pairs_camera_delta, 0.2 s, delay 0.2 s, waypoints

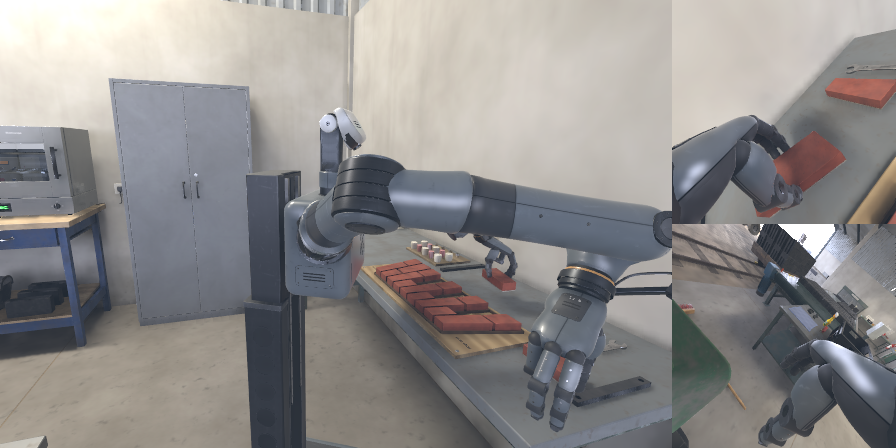R 300 227 455, -3 98 21, -79 10 -60, 83, tips 17 -3 124, 28 96 125, 6 97 125, -13 40 67. L 568 172 1201, -1 98 21, -100 0 -3, 49, tips 17 -14 124, 27 -80 125, 6 -80 125, -13 -42 57. Base. Camera 530, 1 -98 -22

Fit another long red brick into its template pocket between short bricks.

R: position x=+0 y=+0 z=+0 rotation rx=+0.1 ry=+0.5 rz=-0.3 grip=-1 thumb thumb_x=+0 thumb_y=+0 thumb_z=+0 index index_x=+0 index_y=+0 index_z=+0 middle middle_x=+0 middle_y=+0 middle_z=+0 ring ring_x=+0 ring_y=+1 ring_z=+0 | L: position x=-20 y=+6 z=-34 rotation rx=-0.2 ry=+17.9 rz=+4.1 grip=-15 thumb thumb_x=+1 thumb_y=-19 thumb_z=-3 index index_x=-1 index_y=+9 index_z=-1 middle middle_x=+0 middle_y=+10 middle_z=-2 ring ring_x=+0 ring_y=+0 ring_z=+0 | base forward=+0 left=+0 turn_left=+0.0
